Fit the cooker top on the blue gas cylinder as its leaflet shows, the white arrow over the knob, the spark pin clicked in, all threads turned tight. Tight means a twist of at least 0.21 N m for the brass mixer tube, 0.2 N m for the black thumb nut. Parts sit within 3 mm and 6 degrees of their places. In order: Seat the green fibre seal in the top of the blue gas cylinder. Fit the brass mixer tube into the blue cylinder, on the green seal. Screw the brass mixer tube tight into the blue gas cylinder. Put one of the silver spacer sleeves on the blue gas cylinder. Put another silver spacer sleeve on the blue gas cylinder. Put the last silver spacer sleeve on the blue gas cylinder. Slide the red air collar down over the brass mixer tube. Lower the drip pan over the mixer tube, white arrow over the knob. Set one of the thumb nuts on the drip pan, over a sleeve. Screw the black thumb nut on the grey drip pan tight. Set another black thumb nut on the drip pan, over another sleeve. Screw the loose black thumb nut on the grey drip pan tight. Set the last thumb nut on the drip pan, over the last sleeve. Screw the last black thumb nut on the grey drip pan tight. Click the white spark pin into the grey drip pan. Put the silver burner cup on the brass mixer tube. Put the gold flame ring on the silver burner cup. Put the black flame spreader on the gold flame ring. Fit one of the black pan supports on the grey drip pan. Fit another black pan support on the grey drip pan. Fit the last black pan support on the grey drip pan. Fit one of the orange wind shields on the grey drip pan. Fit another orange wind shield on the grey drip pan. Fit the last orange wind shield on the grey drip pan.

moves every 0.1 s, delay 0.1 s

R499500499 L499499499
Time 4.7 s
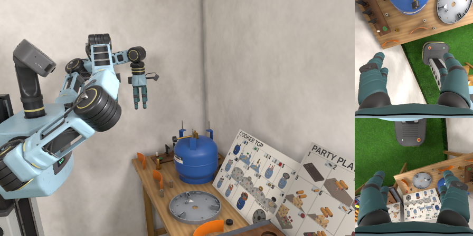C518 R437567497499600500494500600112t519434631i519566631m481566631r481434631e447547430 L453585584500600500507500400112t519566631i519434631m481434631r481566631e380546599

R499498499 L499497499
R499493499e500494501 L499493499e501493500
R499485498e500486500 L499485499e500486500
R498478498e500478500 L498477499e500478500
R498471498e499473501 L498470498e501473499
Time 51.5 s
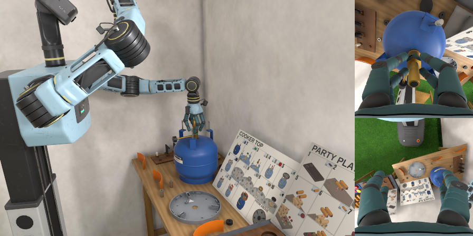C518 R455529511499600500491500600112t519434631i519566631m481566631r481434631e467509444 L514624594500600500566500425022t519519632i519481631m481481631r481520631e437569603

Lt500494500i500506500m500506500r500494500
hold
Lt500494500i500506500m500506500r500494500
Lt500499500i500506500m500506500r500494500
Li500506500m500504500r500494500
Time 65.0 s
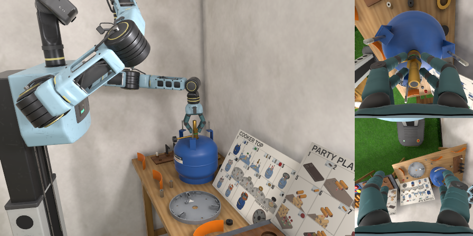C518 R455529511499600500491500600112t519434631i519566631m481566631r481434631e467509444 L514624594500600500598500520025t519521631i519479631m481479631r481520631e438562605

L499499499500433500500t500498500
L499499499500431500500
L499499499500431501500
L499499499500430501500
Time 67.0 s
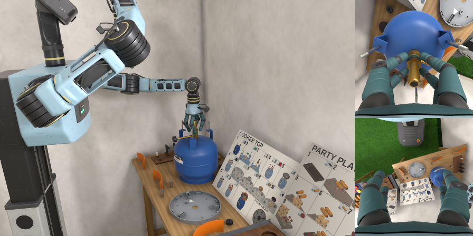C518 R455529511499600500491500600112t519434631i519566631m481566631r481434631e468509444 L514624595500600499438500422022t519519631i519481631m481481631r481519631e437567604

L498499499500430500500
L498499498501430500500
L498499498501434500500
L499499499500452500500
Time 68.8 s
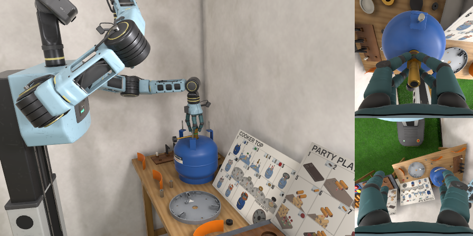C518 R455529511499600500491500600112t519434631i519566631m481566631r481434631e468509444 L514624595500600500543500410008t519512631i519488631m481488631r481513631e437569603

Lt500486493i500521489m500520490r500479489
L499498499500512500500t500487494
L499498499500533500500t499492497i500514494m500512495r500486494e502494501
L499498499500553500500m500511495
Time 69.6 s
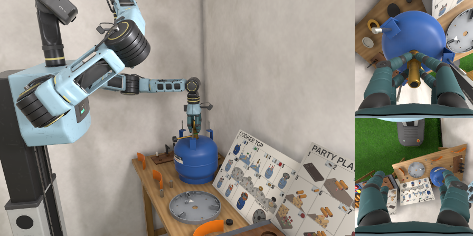C518 R455529511499600500491500600112t519434631i519566631m481566631r481434631e468509444 L514624595500600500459500409005t519510630i519489631m481490630r481511630e437567604

L499498499500570500500m500517491
L498498499500570500500t499489495e503493501
L498498499500570500500
L498498499500570500500
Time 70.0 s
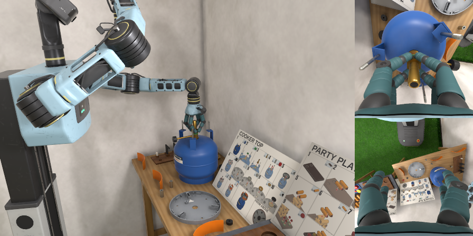C518 R455529511499600500491500600112t519434631i519566631m481566631r481434631e467509444 L514625595500600500406500466004t519509630i519489631m481490630r481511630e438566604

L498498499500570500500
L498498499500570500500
L498498499500570500500
L498498499500570500500
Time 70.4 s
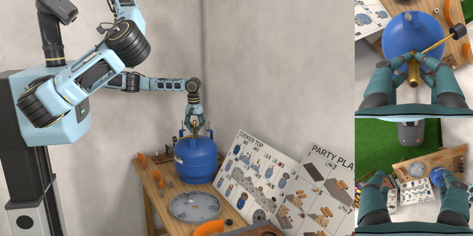C518 R455529511499600500491500600112t519434631i519566631m481566631r481434631e467509444 L514625594500600500410500543004t519509630i519489631m481490630r481511630e438565604

L498498499500569500500
L498498499500569500500e503494500
L498498499500570500500
L498498499500570500500
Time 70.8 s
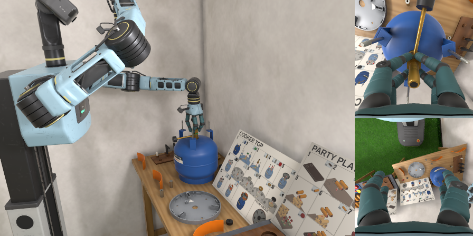C518 R455529511499600500491500600112t519434631i519566631m481566631r481434631e467509444 L514625594499600500458500591004t519509630i519489631m481490630r481511630e438564605

L498498499500570500500
L498498499500570500500i501521489
L498498499500570499500
L498498499500570499500
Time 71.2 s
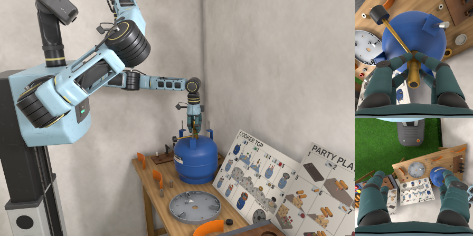C518 R455529511499600500491500600112t519434631i519566631m481566631r481434631e467509444 L514625594499600500544500590004t519509630i519489631m481490630r481511630e438563605

L498498499500570499500
L498498499500570500500e503495499
L499498499501570500500
L499498499501558500500
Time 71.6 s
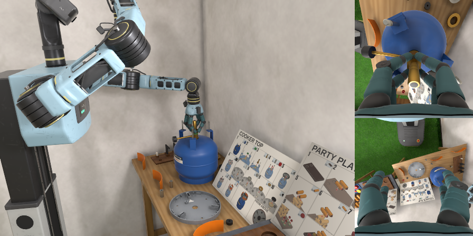C518 R455529511499600500491500600112t519434631i519566631m481566631r481434631e467509444 L514625594500600500595500531004t519509630i519489631m481490630r481511630e438561605

L499498499500537499500
hold
Lt499492497i501518491m501514494r501483492
L498498499500501500500t499494498i501515493m501511496r501486494
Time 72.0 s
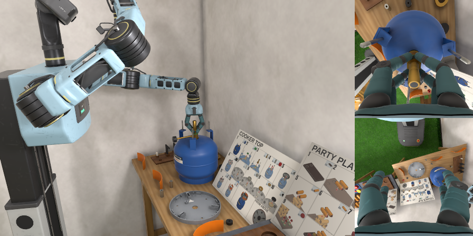C518 R455529511499600500491500600112t519434631i519566631m481566631r481434631e468509444 L514625594500600500600500499004t519509630i519489631m481490630r481511630e438561605

Li501515493m501511496r501486494
Lt499495498i501511495m501508496r501489495
Lt500498499i500504498m500503498r500496498
Lt500501500i500499500m500499500r500501500
Lt500503500i500497500m500497500r500503500
Lt500504500i500495500m500495500r500504500
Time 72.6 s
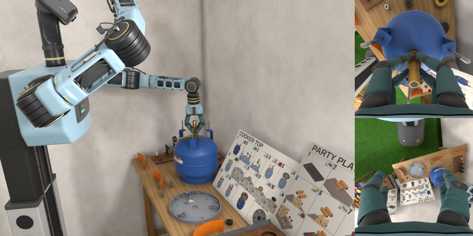C518 R455529511499600500491500600112t519434631i519566631m481566631r481434631e468509444 L514625594500600500600500499009t519512631i519487631m481488630r481514631e438561605

L499499499t499507500i500493500m500492500r500506500
L499499499500496500500t499508500r500507500
L499499499500478500500t499505500i500497500r500503500
L499499499500457500500t500501500
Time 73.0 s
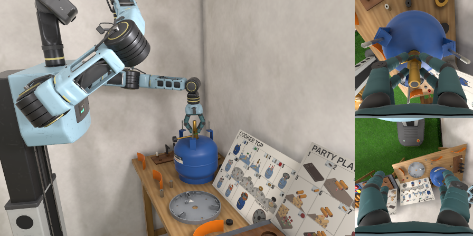C518 R455529511499600500491500600112t519434631i519566631m481566631r481434631e468509444 L514624594500600500600500505023t518520631i519481631m481481630r481520631e438561605

L499499499500440500500
L499499499500433500500
L499499499500430500500e503501498
L499499499500430500500
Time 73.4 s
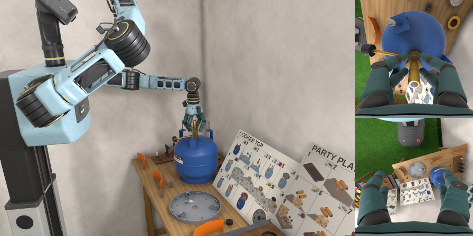C518 R455529511499600500491500600112t519434631i519566631m481566631r481434631e468509444 L514625595500600500572500569022t519519631i519481631m481481630r481519631e438562605

L499499499500430500500
L499499499500430501500
L499499498500430501500
L499499498500430500500
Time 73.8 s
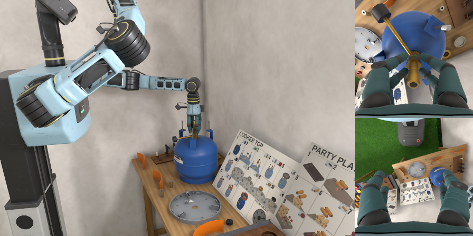C518 R455529511499600500491500600112t519434631i519566631m481566631r481434631e468509444 L514625595500600500501500600022t519519631i519481631m481480630r481519631e438563605

L499499498500430500500
L499499499500430500500e501501499
L499499499500430500500
L499499499500430500500
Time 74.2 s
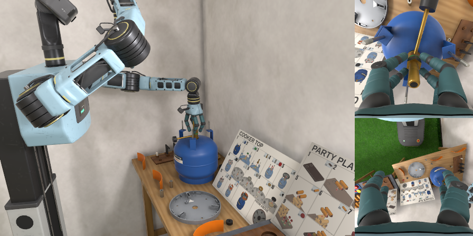C518 R455529511499600500491500600112t519434631i519566631m481566631r481434631e467509444 L514625594500600500429500571022t519519631i519481631m481480630r481519631e438564605

L499499499500430500500
L499499499500430500500
L499499499500430500500
L498499499500430500500
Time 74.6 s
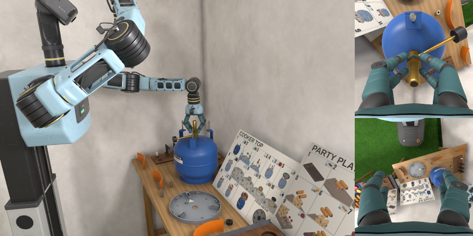C518 R455529511499600500491500600112t519434631i519566631m481566631r481434631e467509444 L514625594500600500400500499022t519519631i519481631m481480630r481519631e438566604

L498499499500430500500e500502499
L498499499500430500500
L499499499500430500500
L499499499500430500500
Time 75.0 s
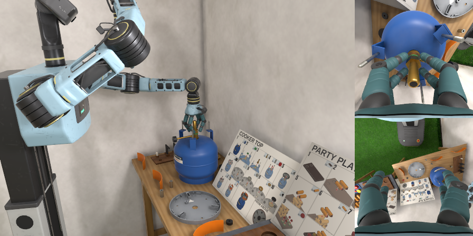C518 R455529511499600500491500600112t519434631i519566631m481566631r481434631e467509444 L514625594500600499424500435022t519519631i519481631m481480630r481519631e437566604

L499499499500431500500
L499499499500431500500
L499499499500430500500e501503498
L499499499501434500500
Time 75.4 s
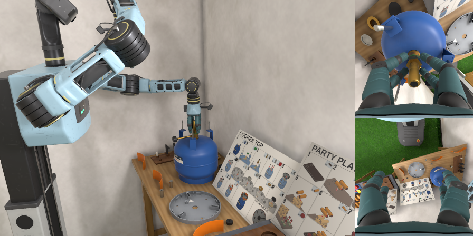C518 R455529511499600500491500600112t519434631i519566631m481566631r481434631e468509444 L514625595500600499503499400022t519519631i519481631m481480630r481519631e437568603

L499499499501452500500
L499499498500474500500
L499499499500490500500
hold
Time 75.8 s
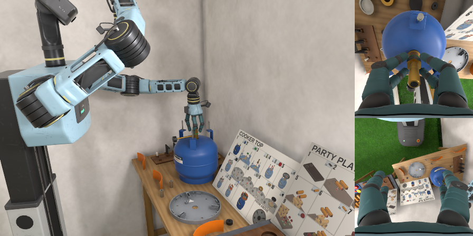C518 R455529511499600500491500600112t519434631i519566631m481566631r481434631e467509444 L514625594500600500543500410022t519519631i519481631m481480630r481519631e437569603

hold
hold
Lt500496500i500505500m500504500r500495500
hold
Lt500496500i500505500r500495500
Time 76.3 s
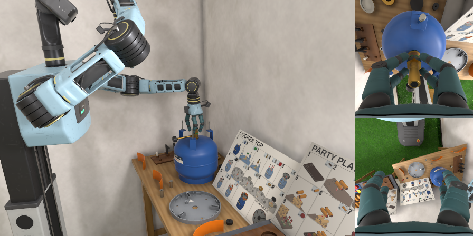C518 R455529511499600500491500600112t519434631i519566631m481566631r481434631e467509444 L514625595500600500544500410016t519516631i519484631m481483630r481517631e437569603

Lt500496500i500505500m500504500r500495500
Lt500496500i500505500r500495500
Lt500496500i500505500m500503501r500495500
Lt500495501i500506500m500504501r500494500
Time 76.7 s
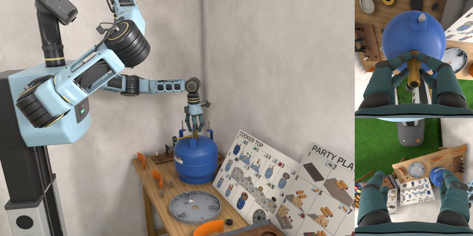C518 R455529510499600500491500600112t519434631i519566631m481566631r481434631e467509444 L514625595500600500544500410009t519513631i519488631m481486631r481514632e437569603

Lt500495500i500506499m500504500r500493499
Lt500494500i500507499m500506500r500493499
Lt500493499i500507499m500507499r500492499
hold
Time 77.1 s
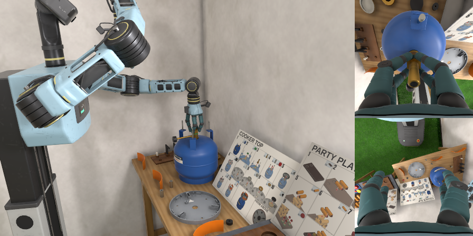C518 R455529510499600500491500600112t519434631i519566631m481566631r481434631e467509444 L514624594500600500544500410003t519509632i519490633m481488632r481512633e437569603

Lm500508499
L498500499t499493497i500510496m500509497r500490496
Lt499488494i500518491m500517492r500481491
Lt499483491i500525486m500524487r500474486
Lt499483491i500525486m500524487r500474486
L499499499500512500500
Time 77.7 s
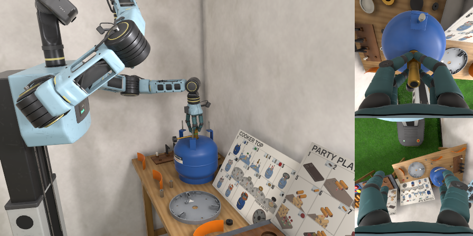C518 R455529511499600500491500600112t519434631i519566631m481566631r481434631e467509444 L514625594500600500544500410000t520506631i519492632m481491632r481509632e437569603

L499499499500533500500r500476487
L499499499500554500500
L499499499500565500500
L499499499500569500500
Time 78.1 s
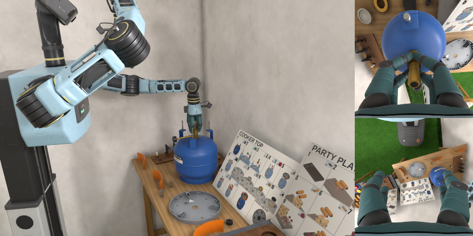C518 R455529511499600500491500600112t519434631i519566631m481566631r481434631e467509444 L514625595500600500517500401000t520505631i519492632m481493631r481508632e437568603

L499499499500570500500
L499499499500571500500e502493501
L498499499500571500500
L498499499500571500500
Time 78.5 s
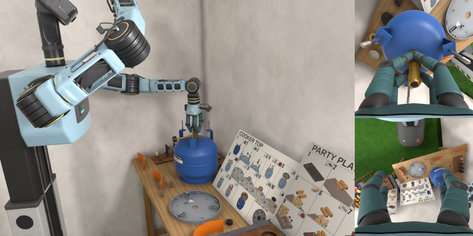C518 R455529511499600500491500600112t519434631i519566631m481566631r481434631e467509444 L514625595500600500434500425000t520505631i519492632m481493631r481508632e438566604

L498499499500571500500
L498499499500571500500
L498499499500571500500
L498499499500570500500
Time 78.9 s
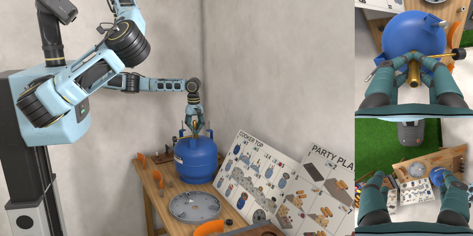C518 R455529511499600500491500600112t519434631i519566631m481566631r481434631e467509444 L514625595500600500400500496000t520505631i519492632m481493631r481508632e438565604

L498499499500570500500e503494500
L498499499500570500500
L498499499500571500500
L498499499500571500500
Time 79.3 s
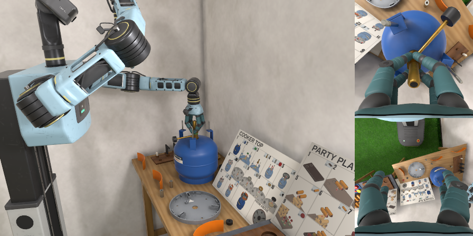C518 R455529511499600500491500600112t519434631i519566631m481566631r481434631e468509444 L514625594500600500427500569000t520504630i519492632m481493631r481508632e438564605

L498499499500571500500
L498499499500571500500
L498499499501571500500
L498499499501571500500
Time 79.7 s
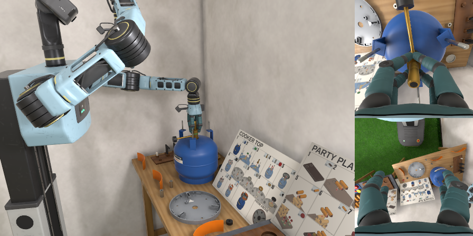C518 R455529510499600500491500600112t519434631i519566631m481566631r481434631e468509444 L514625594500600500499500600000t520504630i519492632m481493631r481508632e438563605

L498499499501570500500e503495500
L498499499500558500500
L498498499500537500500
L498498500500518500500
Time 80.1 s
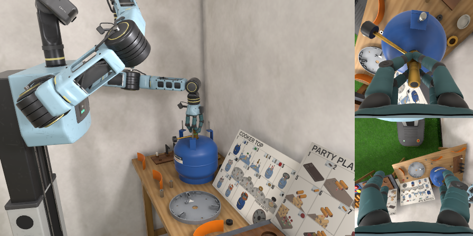C518 R455529510499600500491500600112t519434631i519566631m481566631r481434631e467509444 L514625594500600500566500575000t521502630i519491632m481495630r481508632e438562605

hold
hold
hold
hold
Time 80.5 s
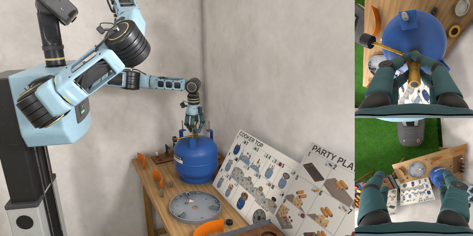C518 R455529510499600500491500600112t519434631i519566631m481566631r481434631e467509444 L514625594500600500573500568000t521500629i519491632m481496630r481509632e438562605

Lt499493496i500522488m500514491r500479488
Lt499504499i500509494m500502496r500491494
Lt498516502i500494498m500488500r500507498
L499497500t498520502i500488499m500483501r500512499
L499492500t498522503i500487500m500481502r500512499
L498486500t498518502i500489500m500481502
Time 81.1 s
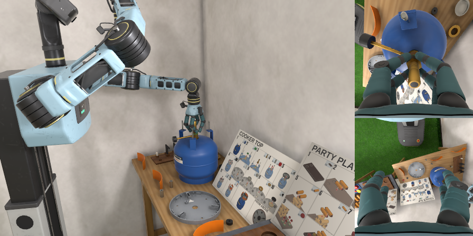C518 R455529510499600500491500600112t519434631i519566631m481566631r481434631e467509444 L514625594500600500573500568015t520515630i519484631m481488630r481516631e438562605

L498480499t498506501i500496500m500491501r500503500
L499476499t499499500m500499500
L500474499i500502500m500503500
L499471498t500497500
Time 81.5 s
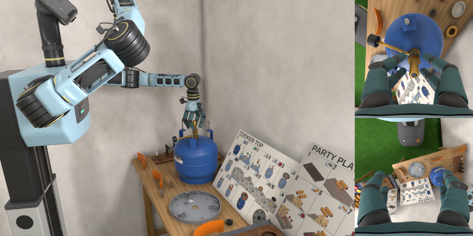C518 R455529511499600500491500600112t519434631i519566631m481566631r481434631e467509444 L514618595500600500573500568029t519523631i519478631m481477631r481521631e438560606

L496470495t500498500
L490471490
L479477479
L467486467
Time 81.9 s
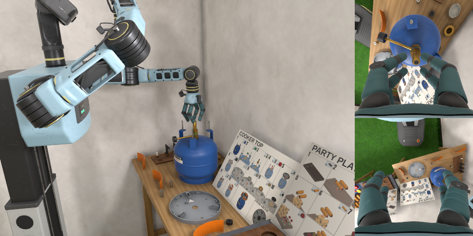C518 R455529511499600500491500600112t519434631i519566631m481566631r481434631e467509444 L512610593500600500573500568026t519521631i519479631m481479631r481521631e437557607

L457499455
L450511448
L447521446500502501500
L447527446499505501500e488507505
